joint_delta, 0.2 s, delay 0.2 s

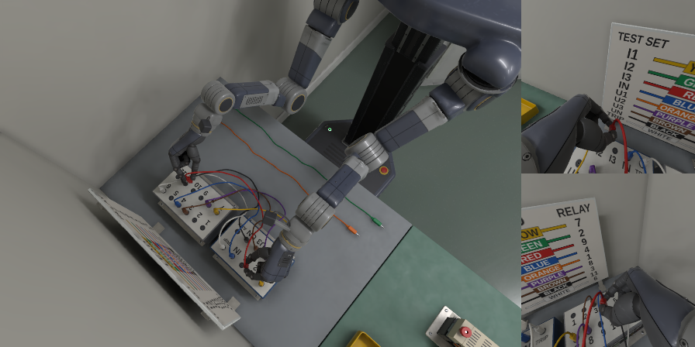R joints -4 49 13 80 -2 -74 47, 704 -208 200, 46 50 -73, 74 -67 0, 0, tips 17 36 124, 17 57 126, 7 45 62, -10 43 56, -22 42 51. L joints -20 61 22 59 -18 -62 53, 765 84 200, 44 -52 -73, -77 -64 0, 0, tips 16 -37 124, 16 -58 126, 7 -45 63, -10 -43 56, -22 -42 51. Torso joints 615. Base. Camera 765 182 1082, -22 -26 -94, -68 73 -5

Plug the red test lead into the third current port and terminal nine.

R477490493477479536530499t503515495i502485494m500500500r500499500l501499500 L492501495458484538529500t502485495i502516494m500500500r500500500l501501500 B500500500
